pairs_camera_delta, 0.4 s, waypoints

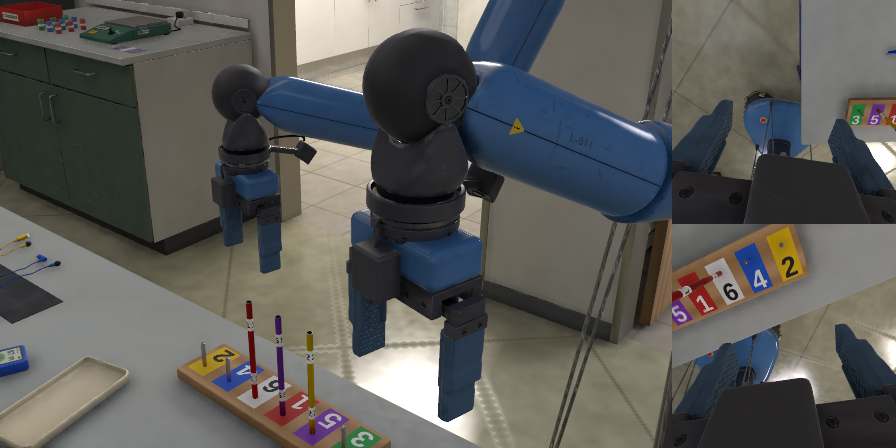R -120 35 1091, 1 91 41, -58 -33 75, 94. L 58 112 606, 1 91 41, -58 -33 75, 94. Base. Camera 669, -1 -91 -41

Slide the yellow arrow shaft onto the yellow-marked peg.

R: position x=+18 y=+10 z=-36 rotation rx=+0.0 ry=-2.2 rz=-0.9 grip=-40 | L: position x=+1 y=+0 z=-1 rotation rx=+0.0 ry=+0.0 rz=+0.1
